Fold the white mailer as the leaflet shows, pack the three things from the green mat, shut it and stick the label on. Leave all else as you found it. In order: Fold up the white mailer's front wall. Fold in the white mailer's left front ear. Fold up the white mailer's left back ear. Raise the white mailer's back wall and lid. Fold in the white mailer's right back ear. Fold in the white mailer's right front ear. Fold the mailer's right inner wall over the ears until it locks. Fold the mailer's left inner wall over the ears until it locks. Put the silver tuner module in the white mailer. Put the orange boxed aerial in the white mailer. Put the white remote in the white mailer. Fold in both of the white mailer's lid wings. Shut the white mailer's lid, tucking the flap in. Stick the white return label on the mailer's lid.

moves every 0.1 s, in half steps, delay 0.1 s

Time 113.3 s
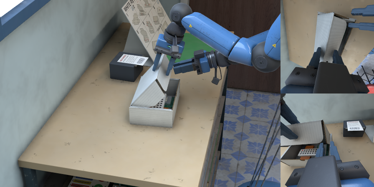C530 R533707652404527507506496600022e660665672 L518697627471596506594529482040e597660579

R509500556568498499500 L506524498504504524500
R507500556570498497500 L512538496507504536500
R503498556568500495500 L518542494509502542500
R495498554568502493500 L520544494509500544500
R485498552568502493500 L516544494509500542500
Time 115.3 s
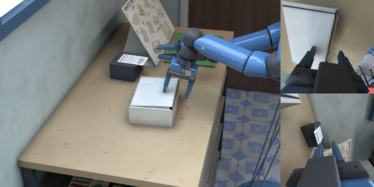C530 R518706687407510534490401503030e646667664 L531720625476597505595525480073e608664572

hold
L500476498
L496438494500500500460
L484426476502500500460
L471442449506500500460
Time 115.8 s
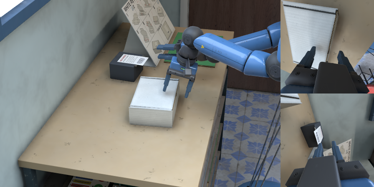C530 R518706687407510534490401503030e646667664 L531715624476597505595524480072e608664572

L461462431510500500500
L455474421514500500461
R500500498 L452480419514500498500
L454480419514498500500
L455480421516498500500
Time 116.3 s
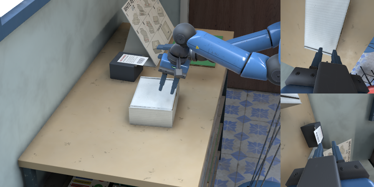C530 R518706687407510534490401503030e646667664 L520705606477596515595525482028e606665567

L455480421516500500500
L467484443510500500500
L486494474504500500500
hold
hold
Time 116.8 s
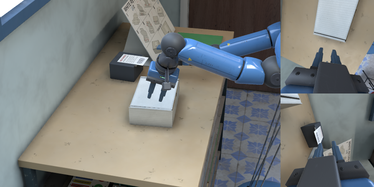C530 R518706687407510534490401503030e646667664 L511701589478594526595527486028e601664562

hold
hold
R490520502
R480542506
R472550509
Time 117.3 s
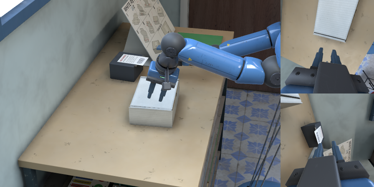C530 R518708687407510534490401503030e645668664 L511700589477594526595527486028e601664562

R468546511
R462532515
R456518517500500500486
R454510517
R460506517
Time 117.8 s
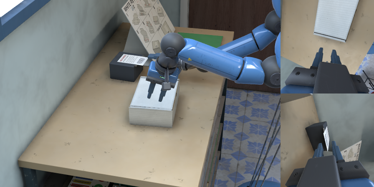C530 R508718691407510534491400503030e629667665 L511701589477594525595527486028e601664562

R476502510
hold
hold
R502498500500500500484
hold
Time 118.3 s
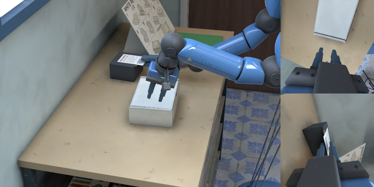C530 R502719693407510534490401503016e622667666 L511701589478594526595527486028e601664562

hold
hold
R502496498
R508478498
R514458494
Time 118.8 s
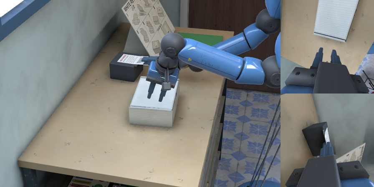C530 R502717693407510535491401503000e624667666 L511701589478594525595527486028e601664562

R520448492
R524446490500500500500
R554464479498498494500
R583482466498494490500
R587486450498494488500
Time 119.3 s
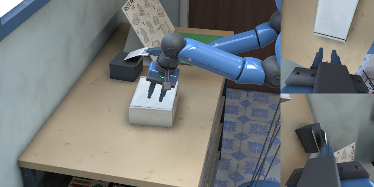C530 R512706689407514533487401504000e644668664 L511701589478594526595527486028e601664562

R575480437496494488500
R544474419496494488500
R514472406498492488500
R492476394498492488500
R484484390496494486500
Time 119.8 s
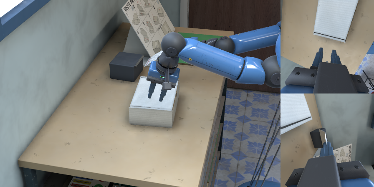C530 R526700668407525527475403506000e655666669 L511700589477594526595527486028e601664562

R480492390496494486500
R480500390496492486500
R480506390496492486500
R482508392496492488500
R489508426498494492500
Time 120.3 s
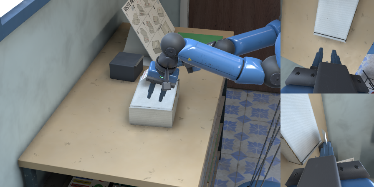C530 R521699641409537521464407508000e643668668 L511701589477594525595527486028e601664562

hold
R500500498500500498500
hold
hold
R500512502 L497502532496500496497
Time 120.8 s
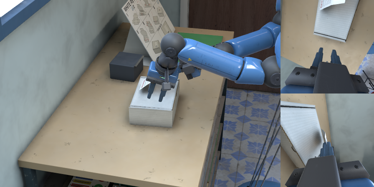C530 R520700631411541518460409508000e638668665 L511701590477594525595527486028e601664562

R500526502 L493504562490500492500
R508530500 L491506574488500490500
R518528500 L491506576490502490500
R520530498 L493506574490502490500
R518532496 L495504572488500490500
